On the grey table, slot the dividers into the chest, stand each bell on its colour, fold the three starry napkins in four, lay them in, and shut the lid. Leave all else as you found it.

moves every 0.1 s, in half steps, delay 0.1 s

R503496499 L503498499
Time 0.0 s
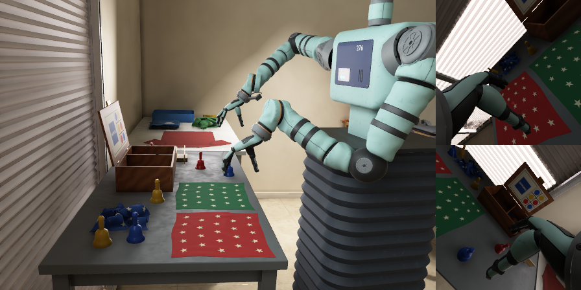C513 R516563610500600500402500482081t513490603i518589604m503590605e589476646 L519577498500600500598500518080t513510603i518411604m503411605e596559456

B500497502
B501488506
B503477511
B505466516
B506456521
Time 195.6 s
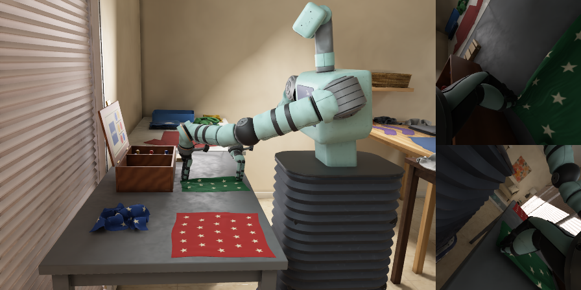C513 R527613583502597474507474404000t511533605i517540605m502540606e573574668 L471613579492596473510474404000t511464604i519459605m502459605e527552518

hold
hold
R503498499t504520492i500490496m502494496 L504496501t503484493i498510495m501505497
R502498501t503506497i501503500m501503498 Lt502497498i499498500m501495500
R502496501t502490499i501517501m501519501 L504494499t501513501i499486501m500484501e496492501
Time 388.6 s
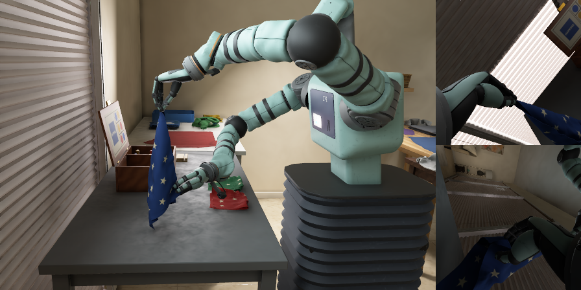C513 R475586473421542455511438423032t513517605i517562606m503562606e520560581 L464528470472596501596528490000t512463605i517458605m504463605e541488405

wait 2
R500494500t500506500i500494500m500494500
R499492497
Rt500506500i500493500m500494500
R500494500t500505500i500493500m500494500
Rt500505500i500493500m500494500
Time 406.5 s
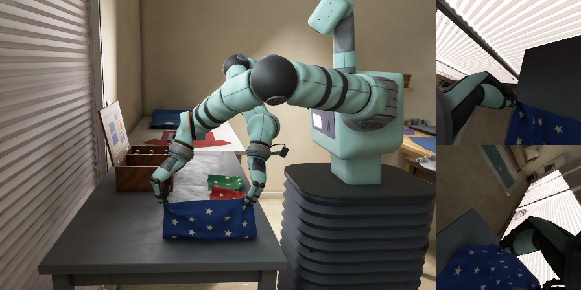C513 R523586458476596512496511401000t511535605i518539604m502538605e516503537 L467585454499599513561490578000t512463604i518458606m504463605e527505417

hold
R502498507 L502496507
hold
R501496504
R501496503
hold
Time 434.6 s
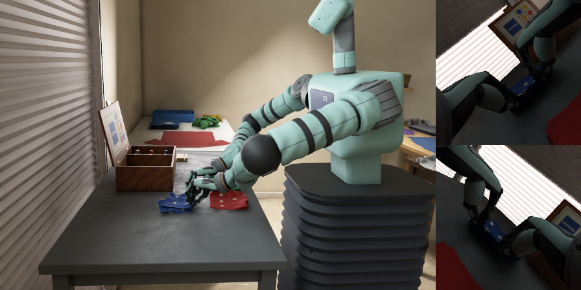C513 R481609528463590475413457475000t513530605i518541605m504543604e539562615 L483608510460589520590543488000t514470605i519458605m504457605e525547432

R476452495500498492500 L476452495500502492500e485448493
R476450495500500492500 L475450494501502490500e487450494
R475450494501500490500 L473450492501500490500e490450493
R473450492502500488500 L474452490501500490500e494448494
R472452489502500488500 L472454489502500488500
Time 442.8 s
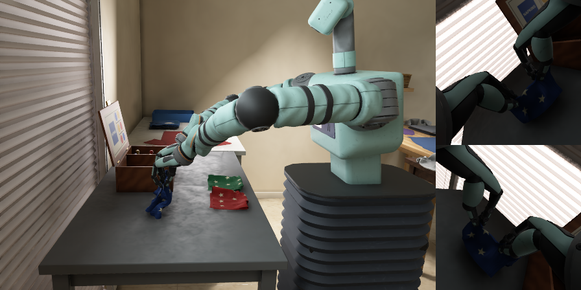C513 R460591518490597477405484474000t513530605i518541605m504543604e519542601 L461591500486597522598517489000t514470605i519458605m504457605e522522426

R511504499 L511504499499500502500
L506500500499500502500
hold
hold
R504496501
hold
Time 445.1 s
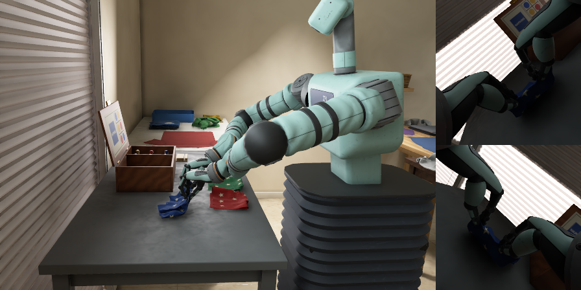C513 R479601519470592475410464474000t513530605i518541605m504543604e531558608 L480601501467592520593536489000t514470605i519458605m504457605e526539422

R527522502500500508500 L525522501500500508500
R525524501500500506500 L525524501500500506500e507526504
R522522503500500506500 L523522501500500506500e505520506
R520518502 L521518500e505520504
R515512500499500504500 L515512500499500502500
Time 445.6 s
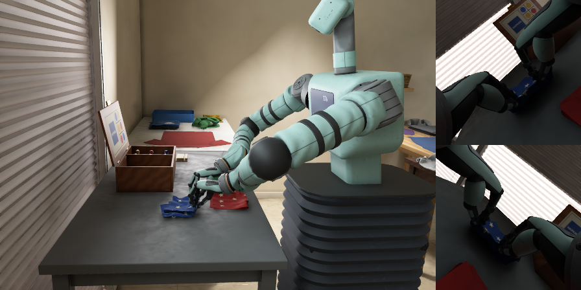C513 R485608520463590475413457475000t513530605i518541605m504543604e537565609 L487608501460590520590543489000t514470605i519458605m504457605e529547423

R508506500 L511506499499500502500
R506500500
L503498499
R502498501
hold
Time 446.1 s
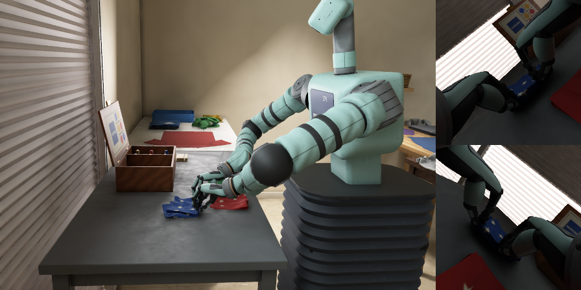C513 R487610520462589474414456475000t513530605i518541605m504543604e539568609 L489610502459589519589544489000t514470605i519458605m504457605e530550423

hold
hold
R496488499501500498500 L496488499501502498500
R490476499502500494500 L492478500499502496500
R484464499501500490500 L484466497500500492500
R477456499502500488500e467460498 L478458497502500488500
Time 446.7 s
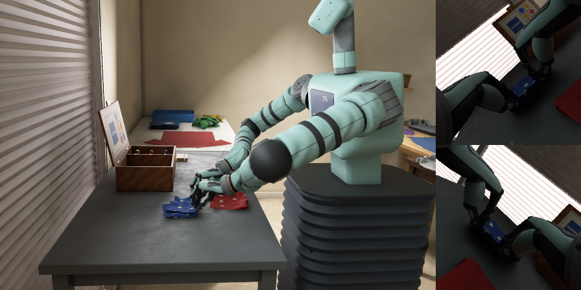C513 R486607520465590475412459475000t513530605i518541605m504543604e538566609 L487607502462590520590541488000t514470605i519458605m504457605e529548422

R476452497502500488500e463454497 L476452497500500487500
R476450497502500488500 L476450497500500487500
R473450498503500484500 L474450496500500485500e486442498
R471452497502500482500 L471450497501500484500e487436502
R471452497502500482500 L470452497502500482500e489438503
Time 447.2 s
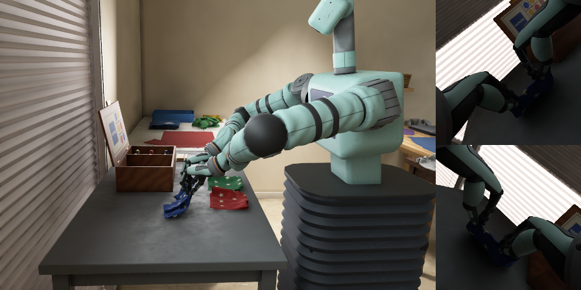C513 R478595519477595476408472474000t513530605i518541605m504543604e529555608 L480595501474594520595529488000t514470605i519458605m504457605e525534421

R471452497502500482500 L471452497502500480500e491442503
R471452497502500480500 L471452497502500480500e494442506
R471450497502500480500 L474450496502500480500
R482452498501500484500 L482452498501500484500
R490458499500500487500 L490458499502500488500
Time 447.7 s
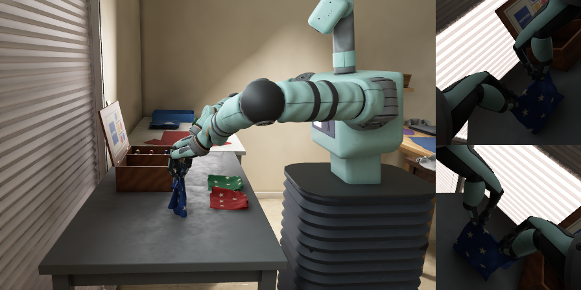C513 R471583518495597478404489474000t513530605i518541605m504543604e521540605 L472583500492597522599510489000t514470605i519458605m504457605e523517422

R494468498500500492500 L494468498500500492500
R498478499502500494500 L498478499499500496500
R500486500 L500488500501500498500
hold
hold
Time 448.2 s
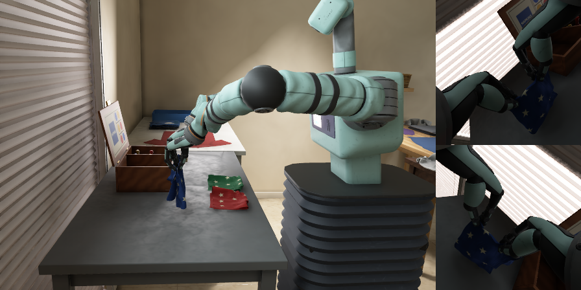C513 R469577518502598478404496474000t513530605i518541605m504543605e519534604 L471577501498597523599505489000t514470605i519458605m504456605e523511423

hold
hold
R503498499t501518493i498489495m500498499
Rt500506497i500501499m500506500
Rt500492499i500515500m500514500
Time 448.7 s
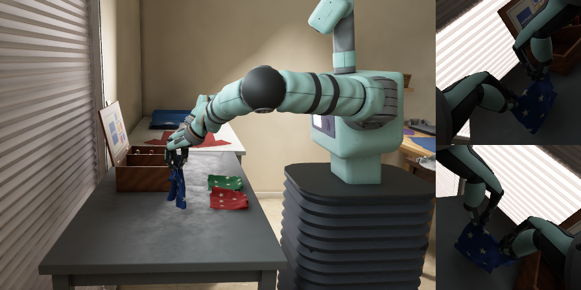C513 R469577518501598478404496474000t513530605i518541605m504544605e519534604 L471577500498597522599505489000t514470605i519458605m504456605e523511423

Rt499488499i500518500m500515500
Rt499486501i499518500m500511501
Rt500492501i499509500
Rt500497500i500503500
hold
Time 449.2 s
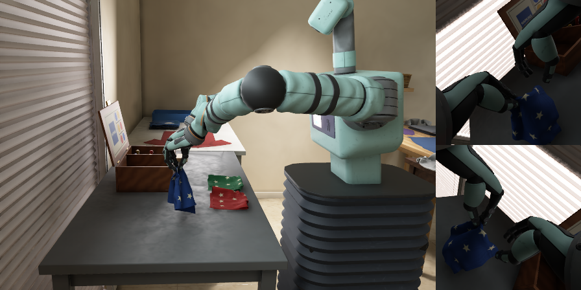C513 R469577518501598478404496474030t513518605i517561605m504560605e519534604 L471577500498597522599505489000t514470605i519458605m504456605e523511423

Ri500499500
hold
hold
hold
hold
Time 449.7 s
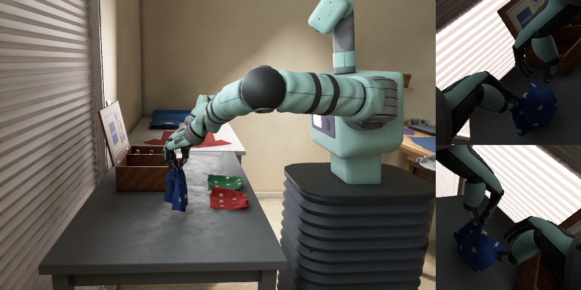C513 R469577518501598478404496474029t513518604i518560605m504560605e519534604 L471577500498597522599505489000t514470605i519458605m504456605e523511423

hold
hold
hold
hold
hold
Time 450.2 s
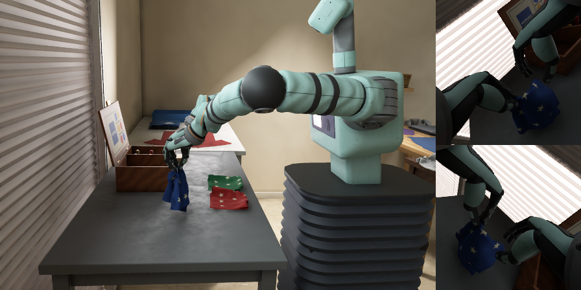C513 R469577518501598478404496474029t513518604i518560605m504560605e519534604 L471577500498597522599505489000t514470605i519458605m504456605e523511423

hold
hold
hold
hold
hold
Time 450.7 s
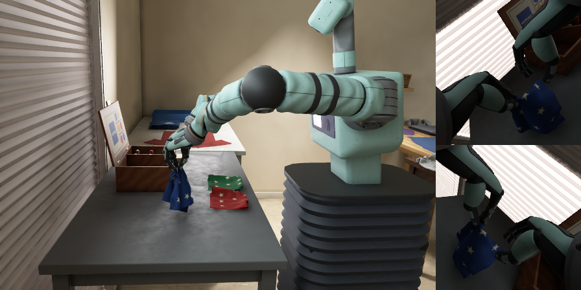C513 R469577518501598478404496474029t513518604i518560605m504560605e519534604 L471577500498597522599505489000t514470605i519458605m504456605e523511423

hold
hold
hold
hold
hold
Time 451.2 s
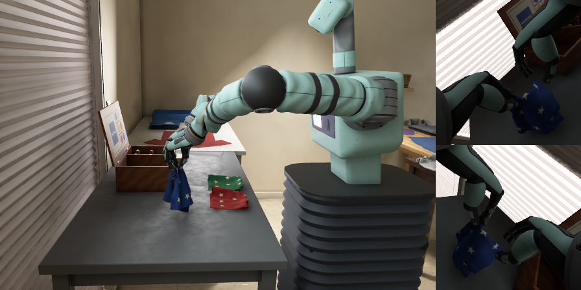C513 R469577518501598478404496474029t513518604i518560605m504560605e519534604 L471577500498597522599505489000t514470605i519458605m504456605e523511423

hold
hold
hold
hold
hold
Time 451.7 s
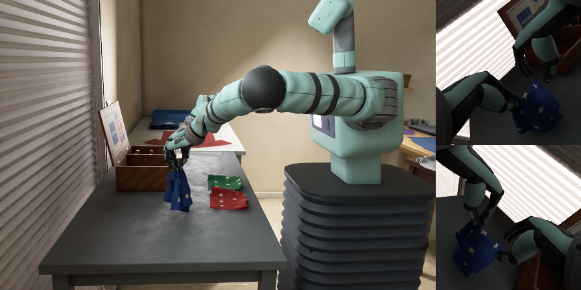C513 R469577518501598478404496474029t513518604i518560605m504560605e519534604 L471577500498597522599505489000t514470605i519458605m504456605e523511423

hold
hold
hold
hold
hold
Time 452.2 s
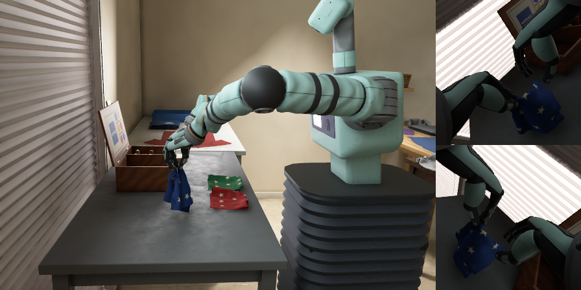C513 R469577518501598478404496474029t513518604i518560605m504560605e519534604 L471577500498597522599505489000t514470605i519458605m504456605e523511423

hold
hold
hold
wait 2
R503496503496500499500t500495500i500506500m500506500 L503494499496500499500
R503494505490500499500t500491500i500510500m500510500 L503492499490500499500
